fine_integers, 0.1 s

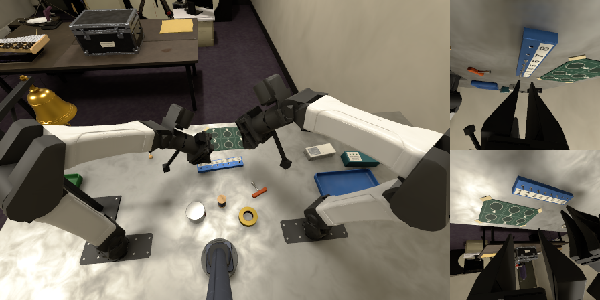R 309 -127 939, 43 43 -80, -65 75 5, 40. L 310 19 864, 11 -72 -69, 99 9 7, 16. Camera -86 -7 1437, 60 -6 -80, -9 -100 0
30922,-12678,93930,-8626,23763,3615,3983,31032,1891,86357,16649,17606,-6349,1607

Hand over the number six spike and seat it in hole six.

30927,-12694,93909,-8638,23778,3614,3933,30109,5140,89626,16595,17580,-6171,2267
